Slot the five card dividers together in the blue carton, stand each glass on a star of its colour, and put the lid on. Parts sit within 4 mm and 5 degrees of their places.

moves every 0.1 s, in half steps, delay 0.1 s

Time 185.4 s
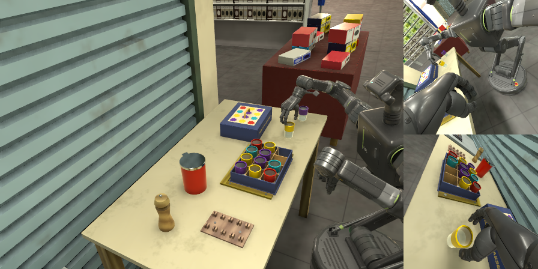C532 R614717626500600500414500450069t515505624i524589625m506589625r490540566l478539560e699698672 L607697460500600500453500412010t514465624i524441625m506441625r490460566l478461560e654680409

hold
R501498498
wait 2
R499514497
R499528497501498498500t500503500i500497500m500497500e504508498
R500536500t500505500i500495500m500495500e507512497
R500530500i500495500m500495500
R503520499t500504500i500495500m500495500
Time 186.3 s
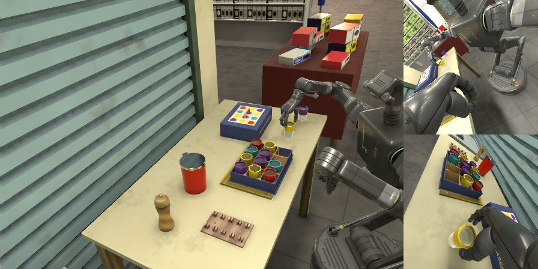C532 R614723626501600500414501449062t515508624i524585625m506585625r490540566l478539560e700700672 L607697460500600500453500412010t514465624i524441625m506441625r490460566l478461560e654680409

R503510499t500504500i500495500m500495500
Rt500504500i500495500m500495500
Rt500504500i500495500m500495500
Rt500499500i500495500m500495500
Rt500503500i500499500m500499500
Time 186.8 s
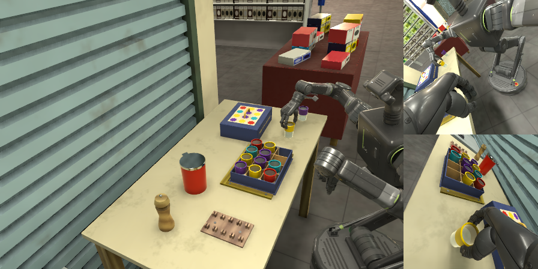C532 R614725626500600500414500449052t515512625i524579625m506579626r490540566l478539560e700700671 L607697460500600500453500412010t514465624i524441625m506441625r490460566l478461560e654680409

Rt500509499i500498500m500498499r500500498l501501498
R500484500t501515499i500497500m500497499r500500497
R500458500499502502500t501513499m500495499l501501497
R498428496t501513499i499492499m500492498r500500497
R496408488r500500497l501500498
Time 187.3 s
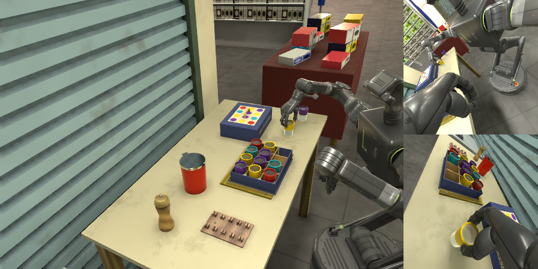C532 R614720626500600500414500449050t515514624i524579626m506579626r490540563l479540557e699700672 L607697460500600500453500412010t514465624i524440625m506441625r490460566l478461560e654680409

R490404470r500500497l500500498
R482412449500502500500i499493499r500500497l500500498
R473428426500508500500
R462448406500512500500r500501497l500501498
R456468392500512500500e413424474
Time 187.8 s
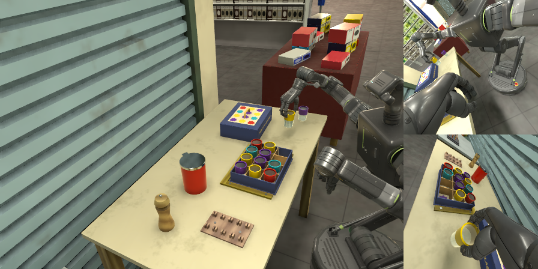C532 R609699612500600500412500453050t515513625i524578626m506578625r490540559l478540554e681687670 L607697460500600500453500412010t514465624i524440625m506441625r490460566l478461560e654680409

R453486386500512500500e412424466
R456494385500512500500m500493499r500501498l500501498
R455498384499512502500
R455498384499512502500
R455496384499512502500r500502499
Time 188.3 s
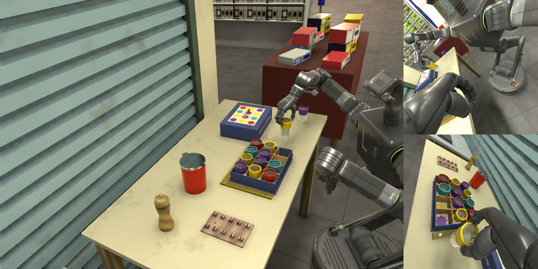C532 R597698584500600500407500462050t515513625i524578626m506578626r490542556l478542551e659670659 L607697460500600500453500412010t514465624i524441625m506441625r490460566l478461560e654680409

R455498387500510500500e413444420
R455502387499510502500e420448412
R457510391499510502500
R463524401499512502500
R471534425499510502500
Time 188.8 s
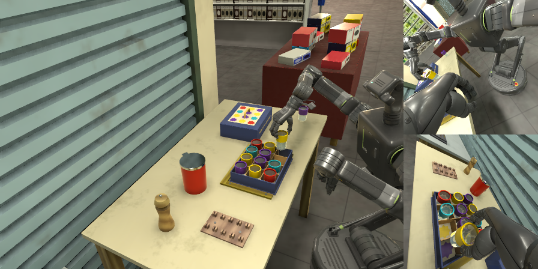C532 R585701557500600500404500471050t515513625i524578626m506578626r490543556l478542551e639659638 L607697459500600500453500412010t514465624i524440625m506441625r490460566l478461560e654680409

R483538456
R493530484
R501516498
hold
hold
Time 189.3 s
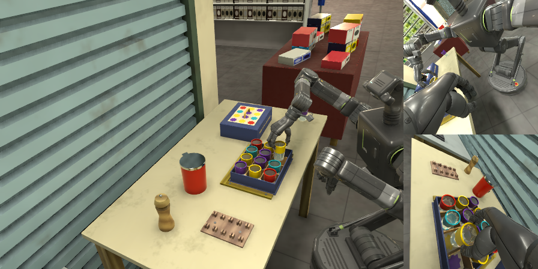C532 R583707551500600500404500473050t515513625i524578626m506578626r490543556l478542551e634660633 L607697460500600500453500412010t514465624i524440625m506441625r490460566l478461560e654680409

hold
hold
hold
R501496506
hold
R502496504
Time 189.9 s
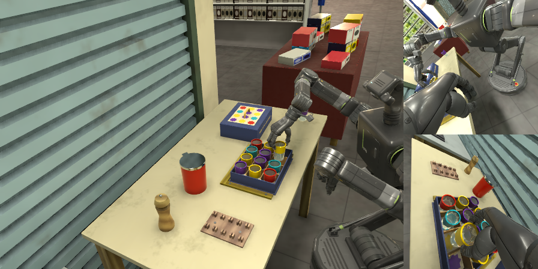C532 R583707551500600500404500473050t515513625i524578626m506578626r490543556l478542551e634660633 L607697459500600500453500412010t514465624i524441625m506441625r490460566l478461560e654680408

hold
hold
R504516500503500499500
R506538499e493506496
R504556498
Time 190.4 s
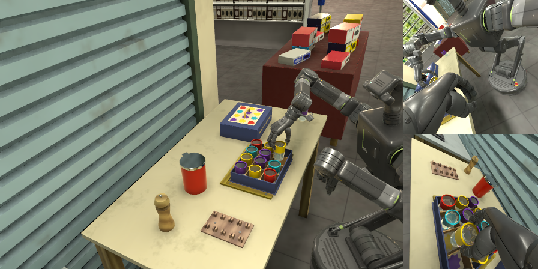C532 R583708551500600500404500473050t515513625i524578626m506578626r490543556l478542551e634661633 L607697459500600500453500412010t514465624i524441625m506441625r490460566l478461560e654680408

R503558499
R503552502
R502540504
R503526502
R502516501
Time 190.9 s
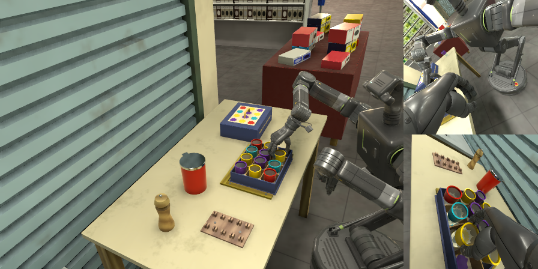C532 R583721551500600501404500473050t515513625i524578626m506578626r490543556l478542551e631665633 L607697459500600500453500412010t514465624i524441625m506441625r490460566l478461560e654680408

hold
hold
hold
R503498502t500510499i500495499m500495499
R503500502t500503500i500498500m500498500
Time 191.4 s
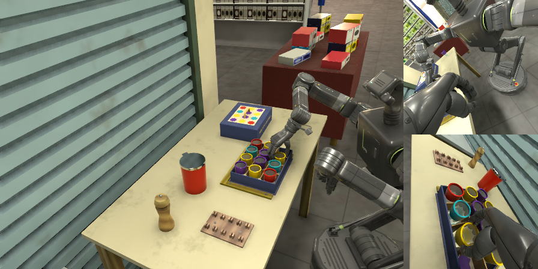C532 R583723551500600501404500473050t515513625i524578626m506578626r490543556l478542551e631666633 L607697459500600500453500412010t514465624i524440625m506441625r490460566l478461560e654680408

Rt500499500i500501500m500501500
Rt500499500i500501500m500501500
Rt500498500i500502500m500502500
Rt500498500i500502500m500502500
R501498503t500495500i500506500m500506500r500499501l500499501
R501496503t500497500r500499502l500500503
R504474509t500499500r500498506l501498505
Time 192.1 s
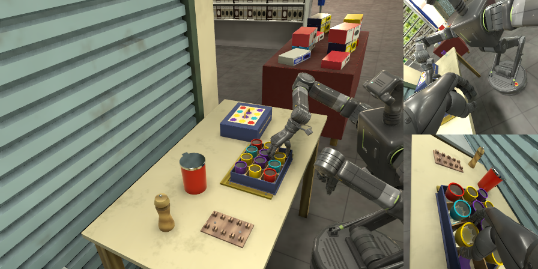C532 R583724551500600501404500473060t515508625i524583626m506584626r490543556l478541552e631667633 L607697459500600500453500412010t514465624i524440625m506441625r490460566l478461560e654680408

R509450520r500499504l501499503e523476517
R526444549r500499506l501498504
R543458579r500499505
R554478602l501499503
R557492609t500499500i500501500l500500502
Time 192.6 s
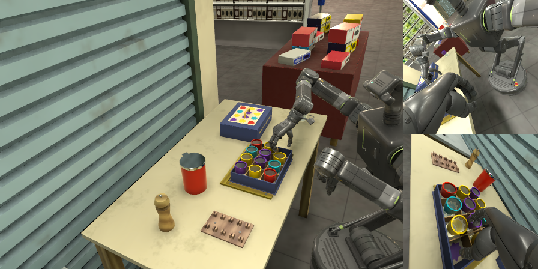C532 R589715561500600501404500473063t515508625i524585626m506586626r490540564l479539558e638664641 L607697459500600500453500412010t514465624i524441625m506441625r490460566l478461560e654680408

R559498610r500500501e592536586
R560498608e599542579
R558498607e607550574
R557500609m500501500
R559498610
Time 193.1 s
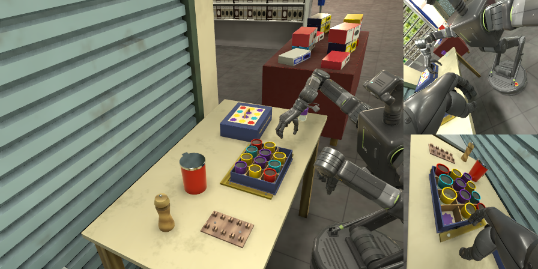C532 R604714591500600501404500473064t515507625i524586626m506586626r490540566l478539559e667677665 L607697460500600500453500412010t514465624i524441625m506441625r490460566l478461560e654680408

R559498610t500499500i500501500
R558498607
R558498607m500501500
R558498607
R558498607t500499500e595582496
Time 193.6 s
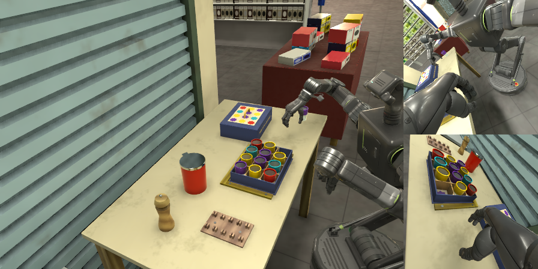C532 R618714617500600500404500473066t515507625i524587626m506587626r490540566l478539559e695697672 L607697460500600500453500412010t514465624i524441625m506441625r490460566l478461560e654680409

R557498609e581578487
R558498607i500501500e568570481
R557498609e560560479
R556498606t500499500m500501500e549552479
R556498606
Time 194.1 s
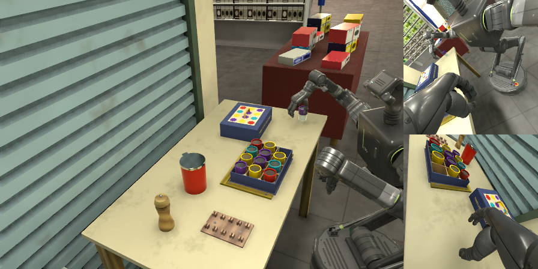C532 R632714643500600500404500473067t515506625i524588626m506588626r490540566l478539559e713714667 L607697460500600500453500412010t514465624i524440625m506441625r490460566l478461560e654680409

R555498608
R555498605
R552502601e535508486
R542510580e531502489
R528516553e522504490
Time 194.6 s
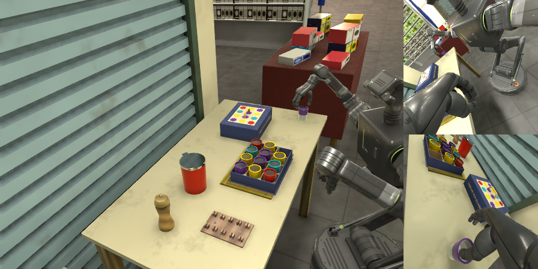C532 R644715666499600500404499473068t515505625i524588626m506588626r490540566l478539559e720719664 L607697460500600500453500412010t514465624i524440625m506441625r490460566l478461560e654680409

R515514526
hold
hold
hold
R499498497498500499500
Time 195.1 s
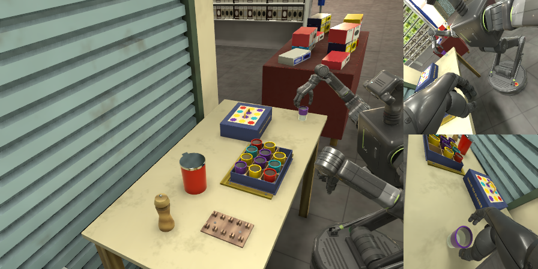C532 R647717671500600501404500473068t515505625i524588626m506588626r490540566l478539559e723720662 L607697460500600500453500412010t514465624i524440625m506441625r490460566l478461560e654680409

R498500499
R500514500
R500528500t500501500i500498500m500498500
R500536500t500504500i500496500m500495500
R500532500i500495500
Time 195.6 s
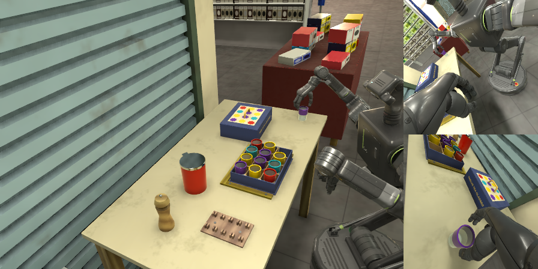C532 R647722671500600500404500473065t515507625i524586626m506586626r490540566l478539559e725721661 L607697460500600500453500412010t514465624i524440625m506441625r490460566l478461560e654680409

R500522500i500495500m500495500
Rt500503500i500495500m500495500
R499502497t500503500i500495500m500495500
Rt500504500i500495500m500494500
Rt500504500i500495500m500494500
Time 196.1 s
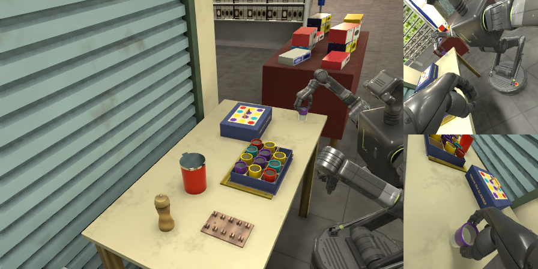C532 R647725671500600500404500473053t515511625i524579626m506579626r490540566l478539559e727722660 L607697460500600500453500412010t514465624i524440625m506441625r490460566l478461560e654680409

Rt500499500i500498500m500499500
Rt500504500i499498500m500498499
Rt500510499i499497499m500496498r500500498l500501498
Rt501514498i499495499m500494498r500500497l501500497
R498498496l501501497
R498498496t501513499i499493500m500493499r500500497l501501498
Rt500512499i499493499r500500497l501500498
Rl500500498
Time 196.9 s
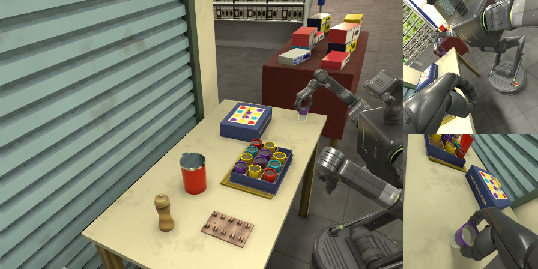C532 R647725671500600500404500473050t515512624i524577626m506577625r491540562l479540556e727722660 L607697460500600500453500412010t514465624i524440625m506441625r490460566l478461560e654680409

Rr500500497l500500498
hold
R498486499r499501497l500501498e491502504
R499460497e478492512
R495432490500502500500e473474521
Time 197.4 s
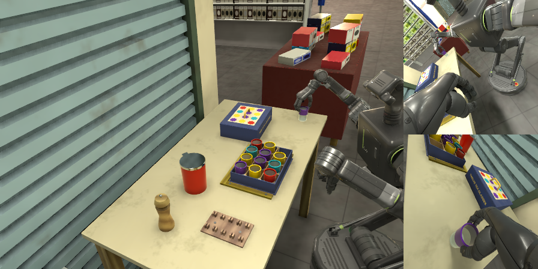C532 R647725671500600500404500473050t515512624i524576625m506577626r490540559l479540553e726722660 L607697460500600500453500412010t514465624i524440625m506441625r490460566l478461560e654680409

R487414475r500501499l500501498e476446527
R474416451
R460430425
R451450405r500501499
R445472395
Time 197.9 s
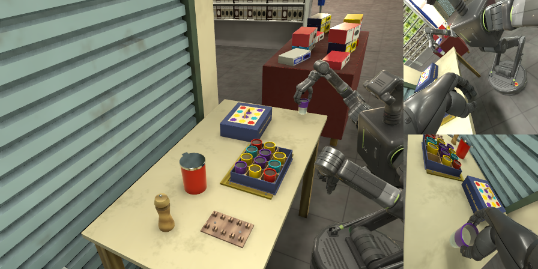C532 R641706660500600500403500474050t515512624i524576625m506577626r490542557l478542551e717710667 L607697460500600500453500412010t514465624i524440625m506441625r490460566l478461560e654680409

R443486391
R442494388
R441498387
R442498388
R442498388
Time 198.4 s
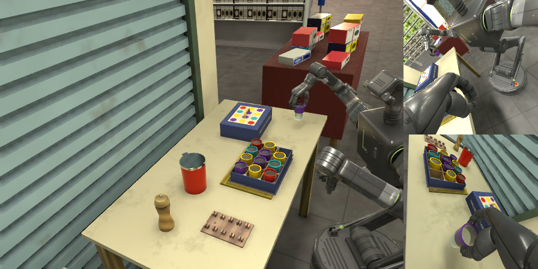C532 R628704637501600500403501474050t515512624i524576625m506577626r490542556l478542550e706702671 L607697460500600500453500412010t514465624i524440625m506441625r490460566l478461560e654680409

R442496388
R442496388
R444496390e395440484
R442496388499500502500e393438478
R444496390e392436465
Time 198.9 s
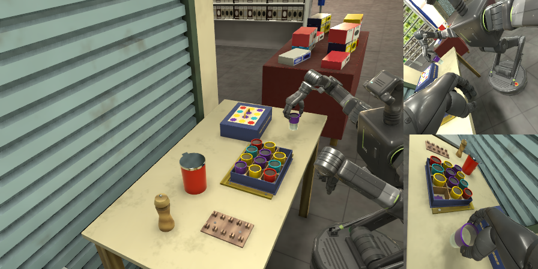C532 R614704609501600500404501474050t515512624i524576625m506577626r490542556l478542550e682689671 L607697460500600500453500412010t514465624i524440625m506441625r490460566l478461560e654680409

R444498390
R444498390
R444498390
R445500392e399458427
R452506406e419466433
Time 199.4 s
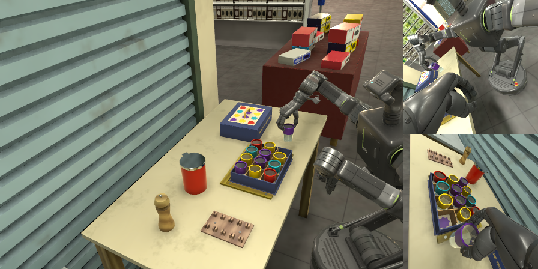C532 R599704582501600500403501474050t515512624i524576625m506577626r490542556l478542550e655675659 L607697460500600500453500412010t514465624i524440625m506441625r490460566l478461560e654680409

R466512429
R480514457
hold
hold
hold
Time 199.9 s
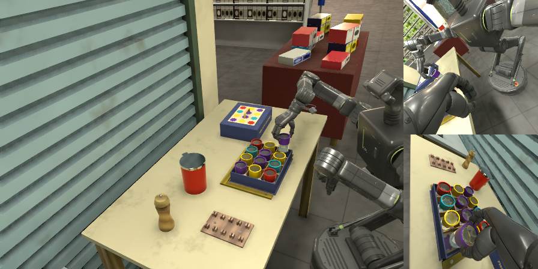C532 R591707567500600500403500474050t515512624i524576625m506577626r490542556l478542550e641670647 L607697459500600500453500412010t514465624i524441625m506441625r490460566l478461560e654680408

hold
R502498501
hold
hold
hold
R503496502
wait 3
R504518500503498502500
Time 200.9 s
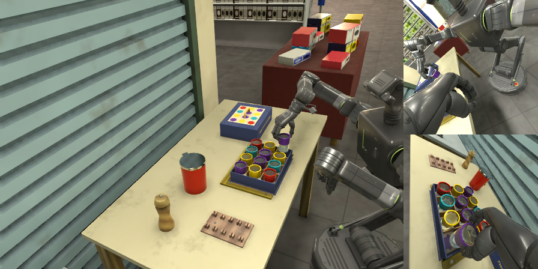C532 R591707567500600500403500474050t515512624i524576625m506577626r490542556l478542550e642670648 L607697459500600500453500412010t514465624i524441625m506441625r490460566l478461560e654680408

R507540497504498505500
R504558498
R503558499502500501500
R502552501
R502542501e496514502
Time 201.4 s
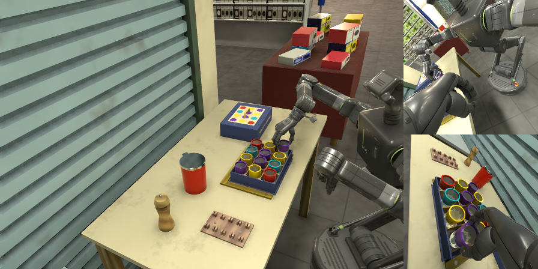C532 R591719566499600502404499473050t515512624i524576625m506577626r490542556l478542550e640675648 L607697459500600500453500412010t514465624i524440625m506441625r490460566l478461560e654680409

R502528501
R503516502
hold
R502500501
hold
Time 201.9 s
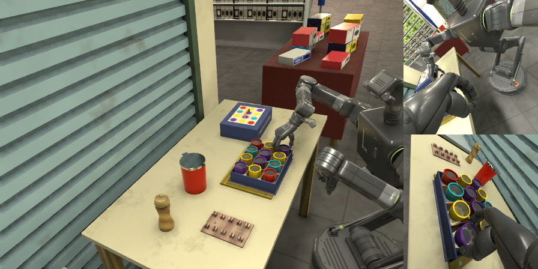C532 R592724566499600502404499473050t515512624i524576625m506577626r490542556l478542550e640677648 L607697459500600500453500412010t514465624i524440625m506441625r490460566l478461560e654680408

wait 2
R502500501t500506500i500497500m500497499
Rt499500500i500499500m500499500
Rt500499500i500501500m500501500
Rt500499500i500502500m500502500
Rt500498500i500503500m500503500
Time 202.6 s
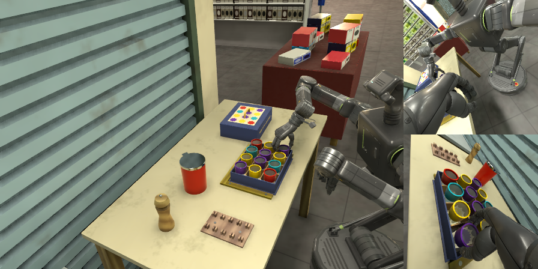C532 R591724566498600502404499473053t514510624i524578625m506578626r490542556l478542550e640677648 L607697459500600500453500412010t514465624i524441625m506441625r490460566l478461560e654680408

Rt500497500i500503500m500503500
Rt500496500i500506500m500507500r500500503l500499503
R502496501t501499500r500499504
R502474504m500504500r500497504l501498506
R500446507r500499505l500499503
R496424521t500501500r500499504
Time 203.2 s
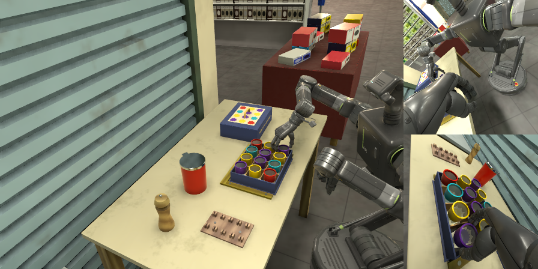C532 R591721567499600502404499473063t515507624i524584625m506586626r490540560l479540555e640676648 L607697459500600500453500412010t514465624i524441625m506441625r490460566l478461560e654680409

R491418537500502500500t500503500i500498500m500497500r500500505l500499504
R483428558500514500500t500504500m500498499r500500503e531480519
R475442574498530499500t500502500e532482520
R468464593498538499500t500501500m500499500
R466478604499538502500t500505500i499497500m500497500r500500499l501500499
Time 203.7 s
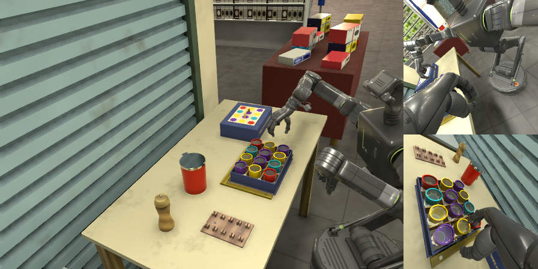C532 R587705579499600501401499485058t515510624i524583625m506583625r490540566l478539560e646671652 L607697459500600500453500412010t514465624i524441625m506441625r490460566l478461560e654680409

R463490611500538500500t500504500i500496500m500496500r500500501l501500500
R462496613500538500500t500502500i500498500m500499500r500500501
R460500612500538500500t500506500i500496500m500497500r500500499l500501499e527512521
R460500612500536500500t500503500i500496500m500496500r499500500l500501500e524508518
R460496612499536502500t500504500i500495500m500495500
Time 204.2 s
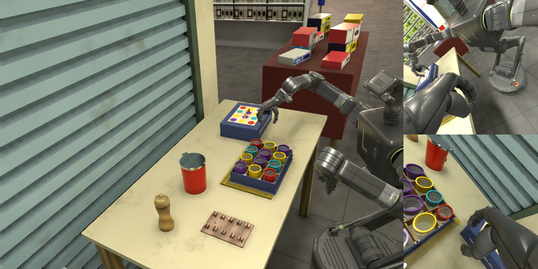C532 R578703606500600501401500517048t515516624i524578625m506579625r490540566l479539559e653675658 L607697460500600500453500412010t514465624i524441625m506441625r490460566l478461560e654680409

R463498611500536500500t500504500i500495500m500495500r500500501l500500501
R463498611500536500500i500496500m500495500
R463498611500536500500t500501500i500499500m500499500
R460498612501534503500t500505499i500497499m500498499r500500499l500500499e500500500
R462498610502530501500t499504500i500496500m500496500r500500499l500499500
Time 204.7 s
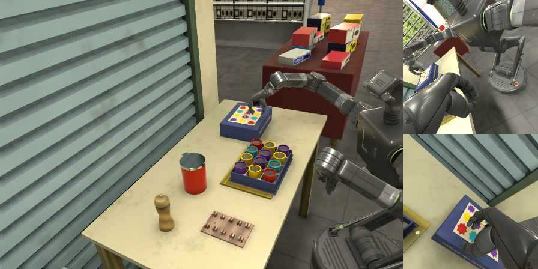C532 R568703633500600500411500546038t516520624i524573625m506573625r490540566l479539560e656677660 L607697460500600500453500412010t514465624i524441625m506441625r490460566l478461560e654680408

R464502607502528501500t499504500r500501500
R464506603500530500500t500503501i500497501m500496501r500500501
R471512584500530500500t500501500i500499500m501500500
R481512557502526501500t501506499i500496499m500497499r500500499l501501499
R492510528502516501500t500501500i500499500m500498500r500500499l501500500
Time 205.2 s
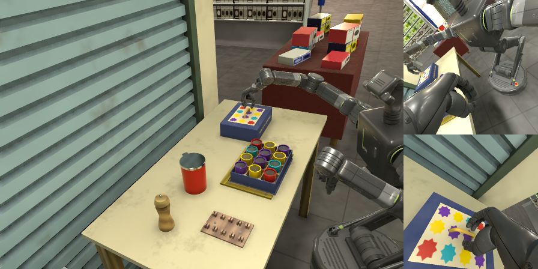C532 R559706658501600500426501568027t515526624i524567625m507569625r490540566l479539559e652677658 L607697460500600500453500412010t514465624i524440625m506441625r490460566l478461560e654680409

hold
hold
hold
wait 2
R501496498
hold
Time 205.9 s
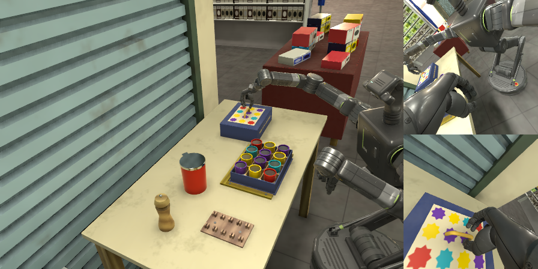C532 R559706659500600500428500570026t515526625i524567626m506567625r490540566l479539560e652678658 L607697460500600500453500412010t514465624i524440625m506441625r490460566l478461560e654680408

R502496497
R502496497
hold
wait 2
R502512501499500502500t500501500i500499500m500499500
R500528500t500503500i500497500m500498500
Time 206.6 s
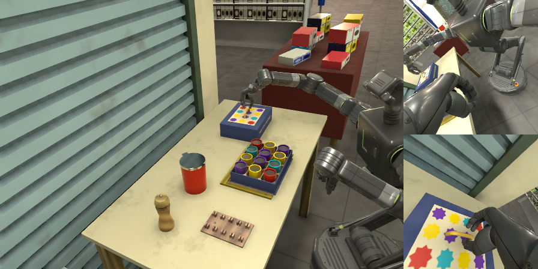C532 R558707659500600500428500570025t515527625i524567626m506567625r490540566l479539560e652678658 L607697460500600500453500412010t514465624i524441625m506441625r490460566l478461560e654680408

R502536501t500505499i500497499m500498499l500501499e502508504
R502536501t500502500i500498500m500498500l500501500
R502528501t500504499i500498499
R503524499t500499500i500499500r500500501l500500501
R501512498t500499500
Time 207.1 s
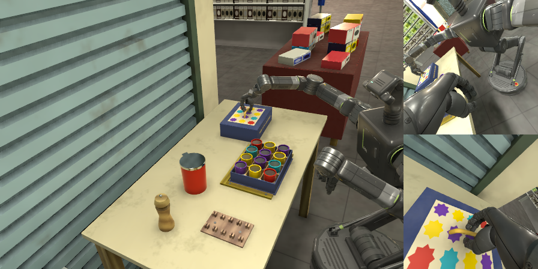C532 R558715659500600500428500570018t515531624i524563625m506564625r490540566l479540559e653680659 L607697460500600500453500412010t514465624i524441625m506441625r490460566l478461560e654680408

Ri500501500
R503500499
R503498499t500502500i500498500m500497500
Rt500505500i500497500m500495500
Ri500496500m500495500
